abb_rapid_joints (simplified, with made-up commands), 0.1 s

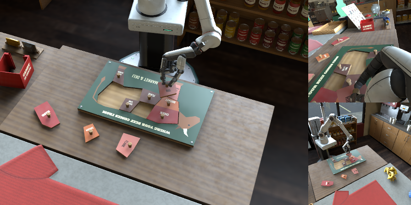R joints -44 32 116 144 -83 50, 562 151 96, 70 -18 -69, -24 -97 1, 4, tips 21 46 176, 23 79 178, 9 64 89, -15 61 79, -31 60 72. Torso joints 517. Base. Camera 1810 267 1487, -62 -9 -78, -15 99 1
MoveAbsJ [-44.1,31.9,115.6,143.9,-82.6,49.5], v10, fine, tool0;
g_MoveTo 3.8;
Set_thumb [21.4,46.4,176.5];
Set_index [22.8,79.0,178.3];
Set_middle [9.1,63.9,89.2];
Set_ring [-14.7,61.1,79.4];
Set_little [-31.3,59.9,72.4];
Set_torso [516.8];
Set_base [0.0,0.0,0.0];

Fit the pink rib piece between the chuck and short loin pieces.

MoveAbsJ [-42.5,28.0,122.4,132.2,-74.9,47.6], v500, fine, tool0;
g_MoveTo 0.0;
Set_thumb [22.6,61.4,172.5];
Set_index [24.8,64.1,173.1];
Set_middle [9.0,63.8,88.9];
Set_ring [-15.1,61.6,79.0];
Set_little [-30.2,59.0,73.1];
Set_base [0.0,0.1,0.0];
